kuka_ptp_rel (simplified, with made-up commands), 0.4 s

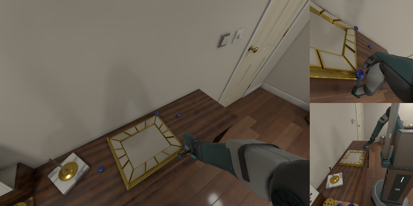R joints -58 24 129 -11 0, 300 414 829, 0 0 -100, 53 85 0, 23, tips 16 20 107, 17 74 108, 6 43 70. Torso joints 561. Base. Head 57 46. Camera -16 241 1514, 38 59 -72, 84 -54 0

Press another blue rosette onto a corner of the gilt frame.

PTP_REL {A1 0.01, A2 -1.59, A3 -2.73, A4 4.35, A5 -0.01}
GRIP(26.0)
SET_thumb({thumb_x -0.2, thumb_y -2.3, thumb_z -0.1})
SET_middle({middle_x 0.0, middle_y 0.5, middle_z 0.9})
